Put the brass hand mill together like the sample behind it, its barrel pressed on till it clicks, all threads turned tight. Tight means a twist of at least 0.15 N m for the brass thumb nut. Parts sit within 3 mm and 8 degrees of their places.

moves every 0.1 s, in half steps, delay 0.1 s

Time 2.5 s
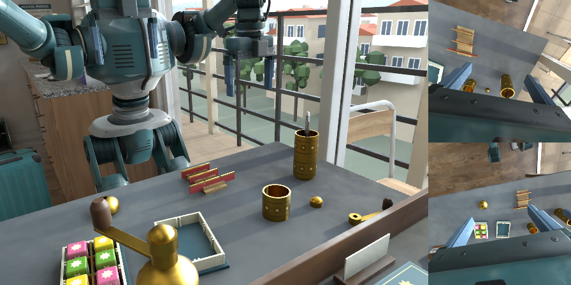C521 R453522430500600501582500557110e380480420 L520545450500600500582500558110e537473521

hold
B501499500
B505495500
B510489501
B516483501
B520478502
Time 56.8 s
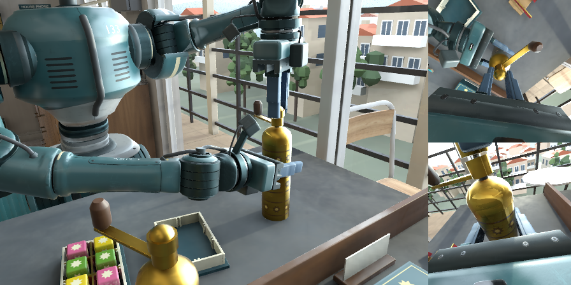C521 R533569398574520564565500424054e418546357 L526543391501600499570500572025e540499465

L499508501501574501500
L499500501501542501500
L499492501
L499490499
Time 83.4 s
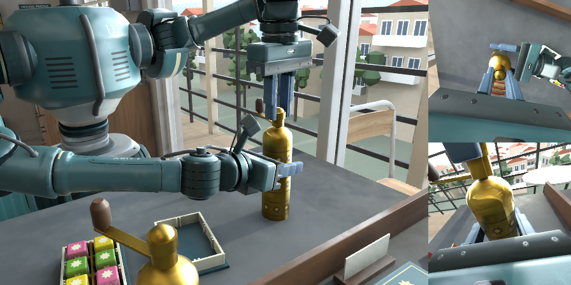C521 R533569398574521564565501424054e418546357 L526544391500600500407500462025e538492466

L499500499500616503500
L499500499500616503500
L497500500500616503500e503510500
L497500500500618503500
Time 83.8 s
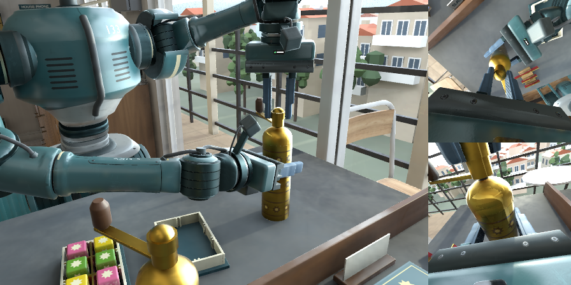C521 R533569398575521563564501424054e417546356 L526544391501600500409500542025e539495465

L497500500500620503500
L499500501500620503500
L499500501500616503500e503508500
L500500500501596501500
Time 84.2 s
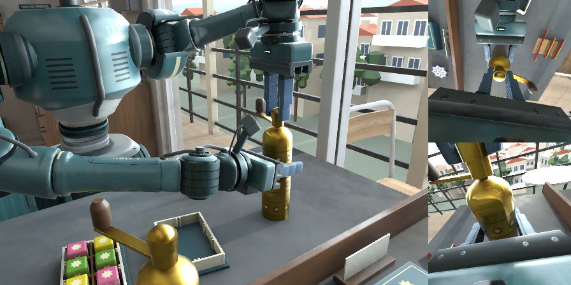C521 R533569398575521563564501423054e418546356 L526544391500600499469501595026e540497465

L500500500501572501500
L500500500501540501500
hold
hold
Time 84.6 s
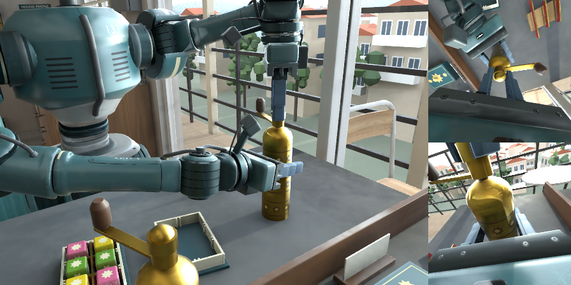C521 R533569398575521563564501423054e418546356 L526544391500600500511500599025e540498465

hold
R499500501499498499510
R499500501499498499508
hold
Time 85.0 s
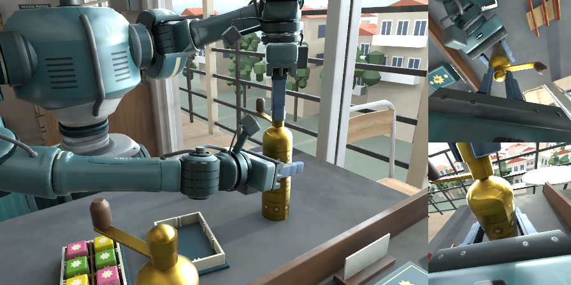C521 R533569398575521563565500424064e418546356 L526544391500600500512500599024e540498465

hold
R500500500500500500480
hold
hold
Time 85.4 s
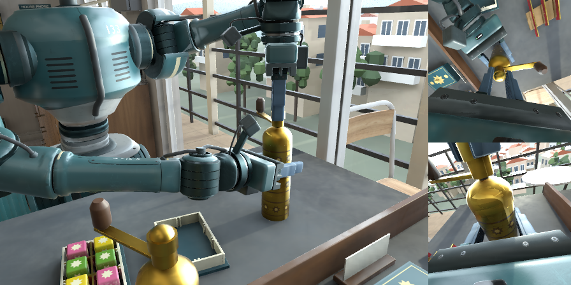C521 R533569398575521563565500424055e418546356 L526544391499600500512500599024e540498465

hold
L500500500500512500500
L500500500500534500500
L500500500500566500500
